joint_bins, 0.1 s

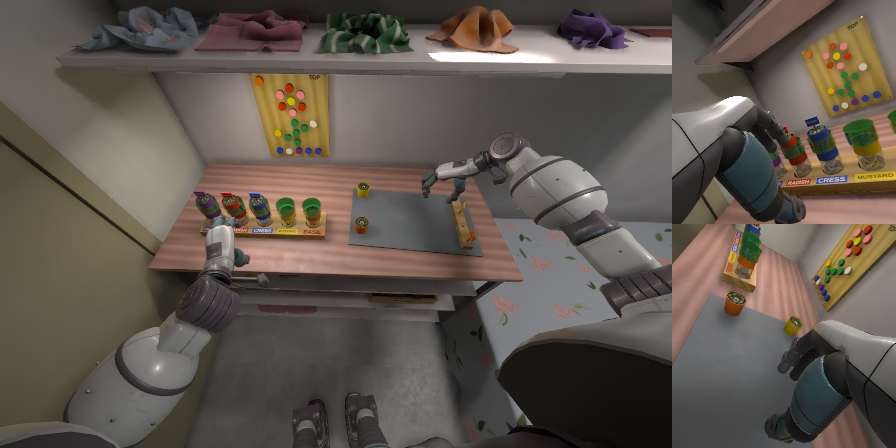R joints 34 56 -19 84 87 -71 -53, 653 -480 140, 0 0 -100, 58 81 0, 63, tips 21 16 154, 34 99 155, 9 100 154. L joints 1 42 -26 139 -27 -67 71, 513 217 193, 56 0 -83, -80 -26 -54, 80, tips 21 -8 153, 33 -107 154, 9 -108 155. Torso joints 553. Base. Head -8 53. Camera 122 -11 745, 60 -9 -80, -15 -99 0

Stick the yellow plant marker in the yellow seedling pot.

129 130 130 118 132 124 114 136 128 128 128 128 128 128 128 128 128 128 128 128 128 128 128 128 171 128 128 128 128 128 128 128 128 128 128 128 128 128 128 128
